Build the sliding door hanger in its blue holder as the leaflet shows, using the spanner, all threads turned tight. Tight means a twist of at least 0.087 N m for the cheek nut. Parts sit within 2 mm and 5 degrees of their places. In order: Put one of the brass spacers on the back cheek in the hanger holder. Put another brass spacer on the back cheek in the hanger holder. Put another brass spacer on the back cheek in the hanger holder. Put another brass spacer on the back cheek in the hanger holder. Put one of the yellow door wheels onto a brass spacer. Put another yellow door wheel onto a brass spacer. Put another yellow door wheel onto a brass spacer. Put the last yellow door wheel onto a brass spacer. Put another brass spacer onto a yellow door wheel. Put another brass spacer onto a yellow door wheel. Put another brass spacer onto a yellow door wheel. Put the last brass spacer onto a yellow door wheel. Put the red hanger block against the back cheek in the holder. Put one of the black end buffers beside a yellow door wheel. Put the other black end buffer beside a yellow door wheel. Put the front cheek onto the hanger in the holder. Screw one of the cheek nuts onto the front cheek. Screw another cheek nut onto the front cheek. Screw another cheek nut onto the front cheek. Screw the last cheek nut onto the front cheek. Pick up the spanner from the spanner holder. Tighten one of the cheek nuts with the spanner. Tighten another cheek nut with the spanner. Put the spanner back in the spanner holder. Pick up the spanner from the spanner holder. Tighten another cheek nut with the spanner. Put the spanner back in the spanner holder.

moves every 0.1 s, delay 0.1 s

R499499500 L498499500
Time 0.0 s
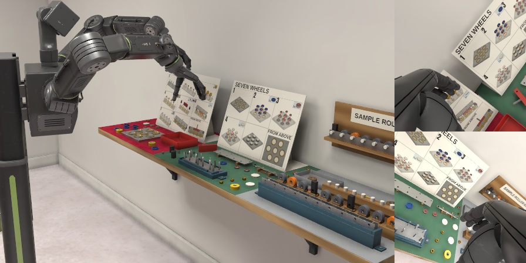C515 R497584660500600500594500534081t513490603i518589604m503590605r489590602l476588586e429539591 L485574763500600500406500466081t513510603i518411604m503410605r489410602l476412586e395534790

R499496500 L498496500
R498490500e501490501 L498490500e501491500
R498480500e501480501 L499480500e501482500
R498471500e501472501 L499471500e501473499
R498466500e501469502 L499466501e501470499
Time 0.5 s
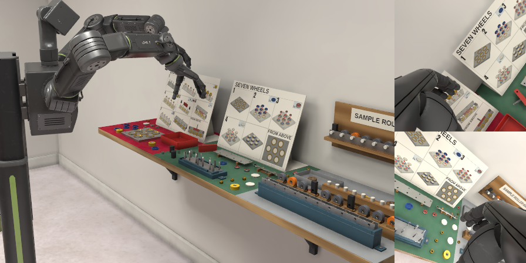C515 R497582660500600500594500534081t513490603i518589604m503590605r489590602l476588586e429537591 L485571763500600500406500466081t513510603i518411604m503410605r489410602l476412586e395532790

R499465500e501469502 L498466501e501470499
R499470501e501470502 L499470501e501472500
R499479501e502476501 L499480500e501477501
L499489500
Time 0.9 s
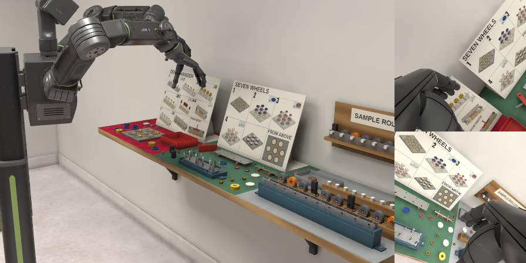C515 R497572660500600500594500534081t513490603i518589604m503590605r489590602l476588586e428527592 L485561763500600500406500466081t513510603i518411604m503410605r489410602l476412586e395523790

hold
hold
hold
hold
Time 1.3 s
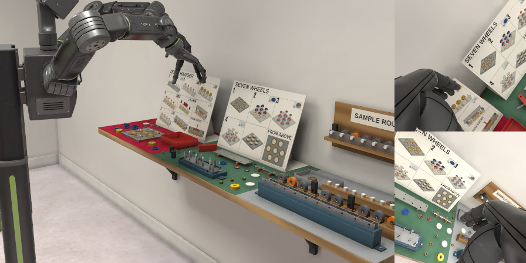C515 R497569660500600500594500534081t513490603i518589604m503590605r489590602l476588586e429524591 L485559763500600500406500466081t513510603i518411604m503410605r489410602l476412586e395519790

R498499500 Lm500502500
Li498500500m500517498r500511501l500503502
Li496500500m500540486r500539494l501520506
Li496500500m501547466r501551474l505547495
Li497500500m502533462r502540458l506551471
Lm502513472r502518462l504532461
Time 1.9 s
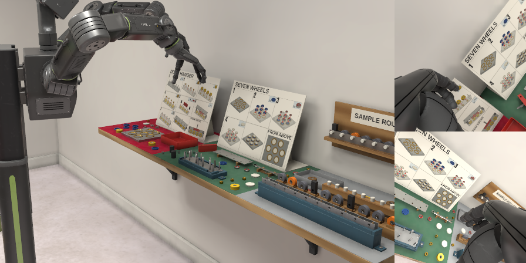C515 R497569660500600500594500534081t513490603i518589604m503590605r489590602l476588586e429524591 L485559763500600500406500466067t513510603i514411604m504450590r490448595l478436592e395519790

Lm501503488r500504479l501508470
Lr501501492l500500489
Lr500500498
Lr500500499l501500498 B501497502
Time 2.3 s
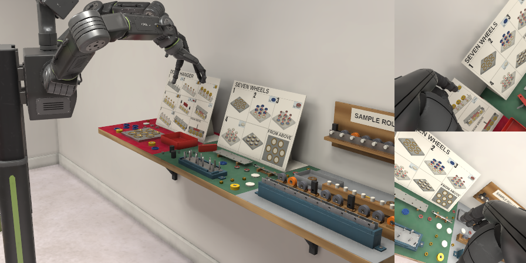C515 R497569660500600500594500534081t513490603i518589604m503590605r489590602l476588586e429524591 L485559763500600500406500466061t513511603i513411604m505464563r491466557l482468552e395519790

Lr500500499l501500499 B503489505
B507479510
Ll500499499 B511469514
B514460519
